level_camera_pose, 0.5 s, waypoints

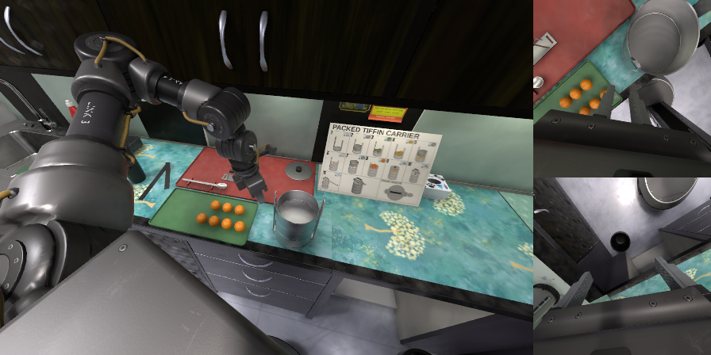R 606 336 -108, 0 100 0, -84 0 54, 110. L -24 456 390, 21 97 9, 42 0 -91, 26. Base. Head 33 44. Camera 664, 0 69 72, 100 0 0
R651584223500600500416500554110 L494614348521597509542500409026 B500500500 E500500

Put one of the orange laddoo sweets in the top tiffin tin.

R652584223 L475645349499600500545500410026
